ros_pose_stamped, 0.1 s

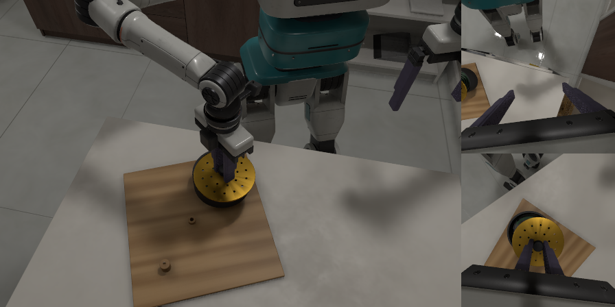R 427 -316 109, 2 0 -100, 89 46 1, 25. L 428 103 261, 0 0 -100, 0 100 0, 128. Base. Camera 881 -391 813, -57 11 -81, 19 98 0
right_pose: {position: {x: 0.4266, y: -0.3163, z: 0.1090}, orientation: {x: 0.521, y: 0.853, z: 0.004, w: 0.007}}
right_gripper: {position: 0.0249}
left_pose: {position: {x: 0.4283, y: 0.1025, z: 0.2612}, orientation: {x: 0.000, y: -1.000, z: 0.001, w: 0.000}}
left_gripper: {position: 0.1280}
base: {forward: 0.0000, left: 0.0000, turn_left: 0.000}

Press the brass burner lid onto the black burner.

right_pose: {position: {x: 0.3999, y: -0.3163, z: 0.0977}, orientation: {x: 0.522, y: 0.853, z: 0.001, w: 0.001}}
right_gripper: {position: 0.0005}
left_pose: {position: {x: 0.4282, y: 0.1026, z: 0.2612}, orientation: {x: 0.000, y: -1.000, z: 0.000, w: 0.000}}
base: {forward: -0.0001, left: 0.0000, turn_left: 0.000}
